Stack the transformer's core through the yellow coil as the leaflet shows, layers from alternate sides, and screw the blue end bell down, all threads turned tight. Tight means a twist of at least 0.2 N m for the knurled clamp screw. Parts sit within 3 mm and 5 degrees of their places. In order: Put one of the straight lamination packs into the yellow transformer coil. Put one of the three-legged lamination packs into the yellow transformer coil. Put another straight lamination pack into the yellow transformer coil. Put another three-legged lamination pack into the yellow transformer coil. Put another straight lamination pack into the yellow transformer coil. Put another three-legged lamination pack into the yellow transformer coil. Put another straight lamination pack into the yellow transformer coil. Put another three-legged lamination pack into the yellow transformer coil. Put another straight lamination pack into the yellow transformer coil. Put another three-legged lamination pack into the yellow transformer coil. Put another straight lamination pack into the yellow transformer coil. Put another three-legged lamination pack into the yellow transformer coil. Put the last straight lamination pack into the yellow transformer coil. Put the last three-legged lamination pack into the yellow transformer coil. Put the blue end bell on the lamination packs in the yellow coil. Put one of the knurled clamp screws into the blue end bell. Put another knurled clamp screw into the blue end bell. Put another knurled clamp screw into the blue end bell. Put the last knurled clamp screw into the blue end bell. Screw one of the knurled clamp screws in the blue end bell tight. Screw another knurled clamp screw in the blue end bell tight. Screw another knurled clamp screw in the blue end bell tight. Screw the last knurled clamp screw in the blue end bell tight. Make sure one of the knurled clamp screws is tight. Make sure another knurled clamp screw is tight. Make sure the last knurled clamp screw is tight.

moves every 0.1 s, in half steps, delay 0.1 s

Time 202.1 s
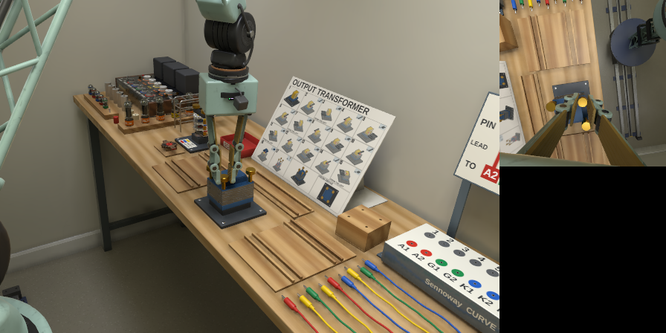C527 R488628492499600499404498471024e455448431

hold
R500496500
R499486502
R500472500
R500450500500498500500
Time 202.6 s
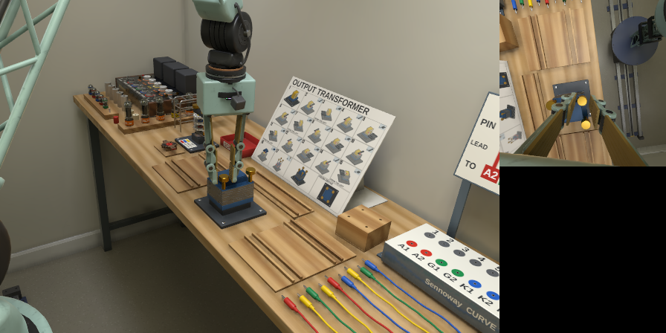C527 R487627492500600500404500472035e454447430

R500428503500496500500
R503402510500488500500
R506388518499478502500
R509390527499464502500
R513404535497450500500
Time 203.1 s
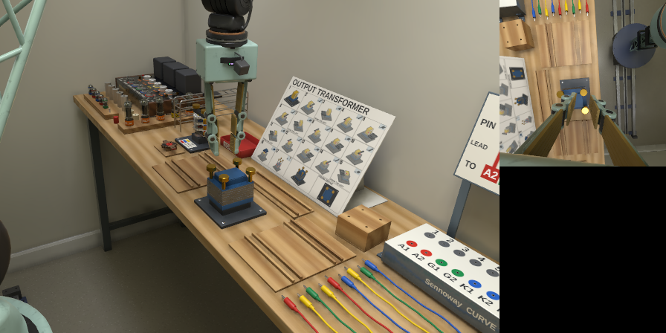C527 R488606494500600501407500463036e448439419

R515430545497436500500
R518458552499430502500
R520496556500426500500
R518528555500426500500
R516564551500432500500
